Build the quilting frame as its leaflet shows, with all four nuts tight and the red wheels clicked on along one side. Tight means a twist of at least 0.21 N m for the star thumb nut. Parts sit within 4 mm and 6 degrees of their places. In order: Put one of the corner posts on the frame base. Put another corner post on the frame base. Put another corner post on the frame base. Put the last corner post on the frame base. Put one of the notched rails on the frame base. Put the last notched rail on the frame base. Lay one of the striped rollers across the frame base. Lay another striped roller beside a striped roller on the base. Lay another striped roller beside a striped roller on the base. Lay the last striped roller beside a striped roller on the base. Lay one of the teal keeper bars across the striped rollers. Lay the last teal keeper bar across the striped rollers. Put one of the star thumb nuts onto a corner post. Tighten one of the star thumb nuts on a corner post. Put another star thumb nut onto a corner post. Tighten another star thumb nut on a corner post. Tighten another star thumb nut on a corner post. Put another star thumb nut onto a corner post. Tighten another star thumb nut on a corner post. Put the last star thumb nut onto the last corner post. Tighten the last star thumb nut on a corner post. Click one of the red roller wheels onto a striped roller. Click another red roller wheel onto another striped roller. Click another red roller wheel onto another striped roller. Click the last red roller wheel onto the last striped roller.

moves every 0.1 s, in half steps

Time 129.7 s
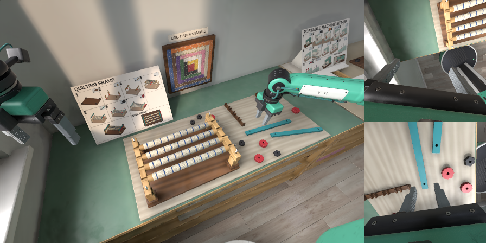C549 R584652381499600501530501405038e667593342 L420573302499600500600501495110e425547214

R551550530
R529552517
R512540507
R504522498
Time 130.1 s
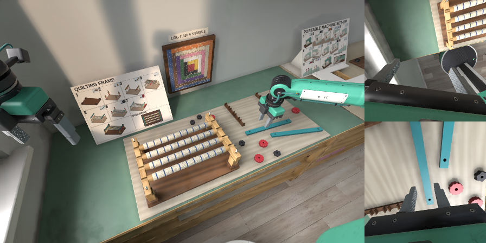C549 R590662385499600500529500404038e670594340 L419574303500600500600500495110e425547214

R500508496
hold
hold
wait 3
R496496496
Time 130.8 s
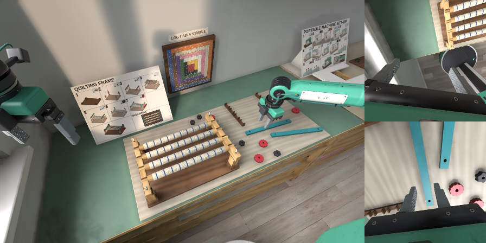C549 R590662385499600500529501404038e670594340 L420574303500600500600500495110e425547214

hold
hold
hold
R500510496
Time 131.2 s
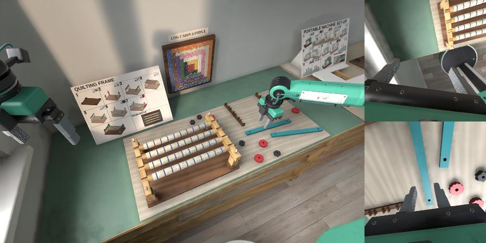C549 R590662385499600501529501404038e670594340 L420574303500600500600500495110e425547214

R500526496
R502542496500502500500
R502548498
R502538498
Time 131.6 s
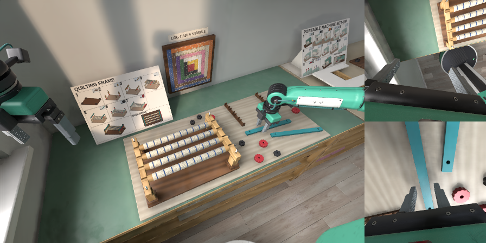C549 R590671385499600500528500404038e669595341 L420574303500600500600500495110e425547214

R500520498
R498506496
hold
hold
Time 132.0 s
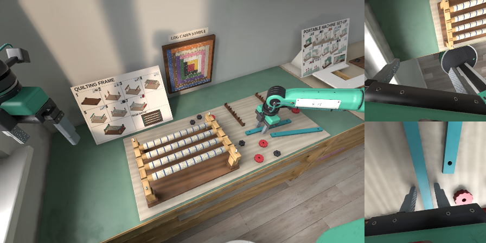C549 R590673385499600500528501404038e669595341 L420574303500600500600500495110e425547214

R500498498502500500462
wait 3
R500496498
hold
hold
